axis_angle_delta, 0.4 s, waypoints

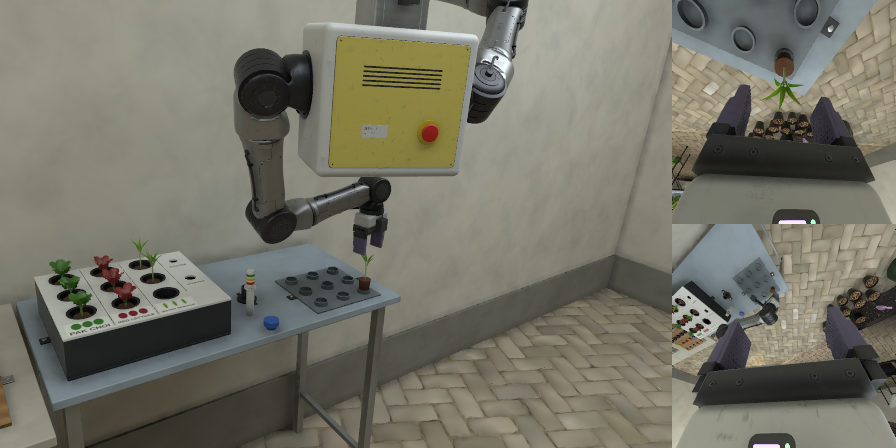R 545 -248 704, 0 0 -100, 0 -100 0, 94. L 315 -127 152, 0 0 -100, 58 -82 0, 74. Base. Camera -1007 407 706, 90 -29 -33, -29 -96 7

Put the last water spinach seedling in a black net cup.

right position: 0.0 0.0 0.0
left position: 0.0 0.0 -5.4; rotation: 0.62 0.78 -0.06 0.1; gripper: 7.1
base: 0.0 0.0 0.0
